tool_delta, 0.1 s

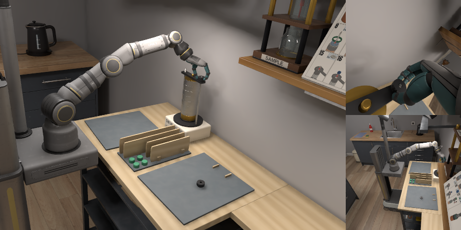R 173 494 1427, 24 96 12, 88 -16 -45, 26, tips 11 17 104, 20 56 105, 5 55 105. Base. Camera 1663, 4 44 90, 100 -8 0

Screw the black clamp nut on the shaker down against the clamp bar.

R502498499500501499485t504511498i499495499m500496499 B500500500
